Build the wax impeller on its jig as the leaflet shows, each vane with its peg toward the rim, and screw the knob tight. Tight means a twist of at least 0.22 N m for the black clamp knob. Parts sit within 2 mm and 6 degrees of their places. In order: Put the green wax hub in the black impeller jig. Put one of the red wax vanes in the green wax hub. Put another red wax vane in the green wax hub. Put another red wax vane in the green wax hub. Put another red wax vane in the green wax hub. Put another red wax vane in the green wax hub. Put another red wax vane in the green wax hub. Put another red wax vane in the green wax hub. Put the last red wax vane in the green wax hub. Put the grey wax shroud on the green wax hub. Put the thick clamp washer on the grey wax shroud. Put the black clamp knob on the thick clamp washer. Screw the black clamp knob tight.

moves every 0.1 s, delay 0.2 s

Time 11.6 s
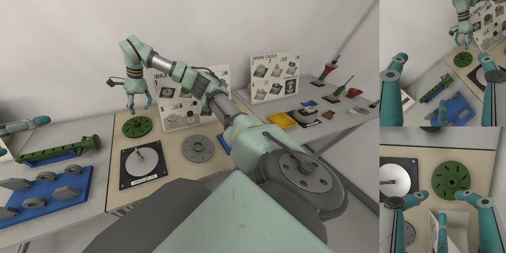C546 R439591370479597493516510598057t500460646i531517646m469517646e512555354 L406543295497540592600500503142t500582647i571459647m429459647e363546194 E460546

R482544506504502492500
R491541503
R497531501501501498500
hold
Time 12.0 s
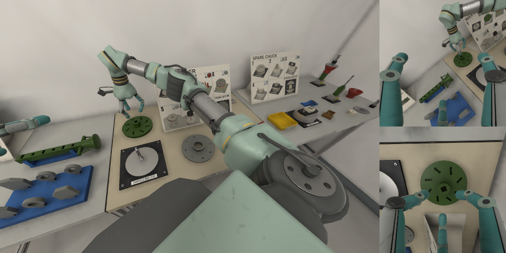C546 R429600375497600499522502597060t500461647i533519646m467519646e493552346 L406543295498540592600500503142t500582647i571459647m429459647e364546194 E460546

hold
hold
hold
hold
